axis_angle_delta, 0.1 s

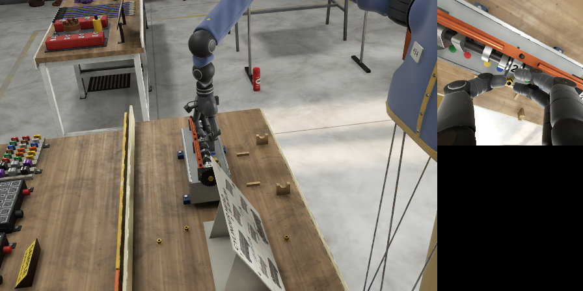R 698 -441 171, 0 -1 -100, 33 -94 1, 12, tips 0 -18 159, 15 16 160, -15 17 161. Base. Camera 873 1090 1081, -12 -84 -52, -98 17 -5

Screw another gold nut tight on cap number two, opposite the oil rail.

position: 0.0 0.0 0.0; rotation: 0.07 0.03 -1.00 0.7; gripper: 1.0; thumb: 0.0 0.2 0.0; index: 0.0 -0.1 0.0; middle: 0.0 -0.2 0.0
base: 0.0 0.0 0.0
